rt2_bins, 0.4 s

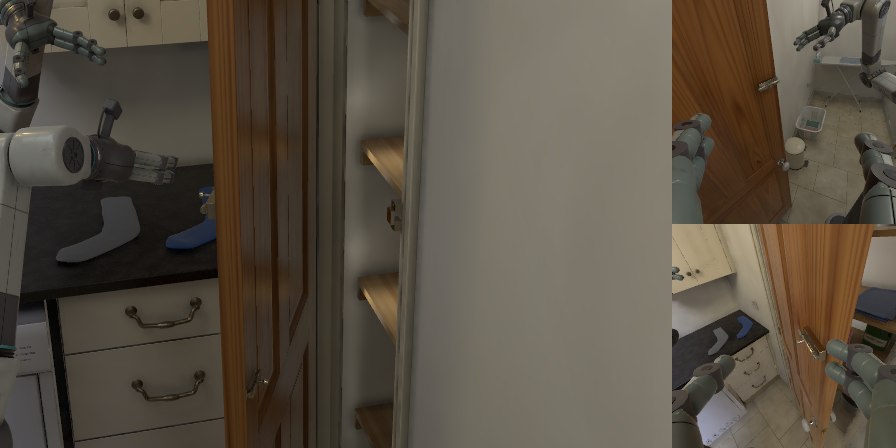R 460 -227 1565, 55 74 -39, 77 -63 -10, 84, tips 0 -54 146, 12 47 147, -12 47 147. L 373 181 1581, 38 -86 -34, -92 -36 -13, 126, tips 0 75 145, 12 -74 147, -12 -74 147. Camera 316 -1763 2224, 25 86 -45, 96 -27 1

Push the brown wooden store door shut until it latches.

0 149 189 106 98 124 83 146 128 137 128 128 116 128 128 116 128 129 128 128 128 128 128 0 128 128 128 128 128 128 128 128 128
